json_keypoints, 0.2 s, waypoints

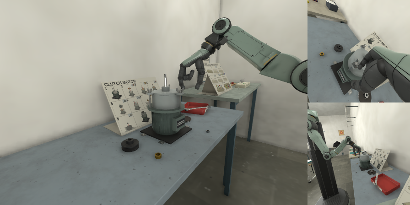R 234 495 245, 0 1 -100, -21 98 1, 25, tips 19 27 148, 19 89 150, 8 53 89, -14 49 79. Base. Camera -434 366 337, 88 42 -24, 42 -91 -4
{"arm": {"points": [234.4, 494.3, 365.3, 239.2, 473.1, 245.2, 229.8, 517.0, 245.4], "thumb": [19.4, 26.8, 148.4], "index": [19.0, 88.8, 150.2], "middle": [8.2, 52.7, 89.5], "ring": [-13.6, 48.6, 79.5]}, "base": [0.0, 0.0, 0.000]}

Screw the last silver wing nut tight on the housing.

{"arm": {"points": [222.2, 490.1, 365.3, 227.0, 469.5, 245.3, 217.7, 510.3, 245.2], "thumb": [19.5, 26.5, 148.3], "index": [19.1, 82.2, 149.2], "middle": [8.1, 52.9, 89.3], "ring": [-13.6, 48.7, 78.3]}, "base": [-0.2, 0.0, 0.001]}
